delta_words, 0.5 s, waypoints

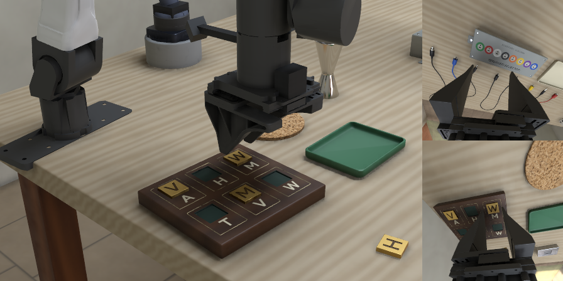R 19 345 658, 0 100 -1, 74 1 67, 37. L 417 262 1049, -1 100 -1, 58 1 82, 75. Camera 390, -2 47 88, 100 3 0

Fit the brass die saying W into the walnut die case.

R right 1 down 14 near 1
